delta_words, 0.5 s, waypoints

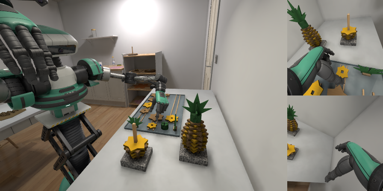R -224 39 274, 0 100 0, 83 0 -56, 96, tips 15 -12 123, 21 106 124, 4 106 125, -13 107 122, -28 104 102. L 34 370 676, -38 92 -12, -26 2 96, 63, tips 15 6 124, 15 -100 125, 6 -43 74, -10 -40 66, -22 -39 59. Base. Camera 468, -2 35 94, 100 7 0

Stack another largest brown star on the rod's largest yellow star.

R right 0 tipaway 0t500500500 L right 20 down 37 away 99 ccw 1 tipleft 1 open 1t500500500i500500500m500499499r500500500l501500500 B500500500
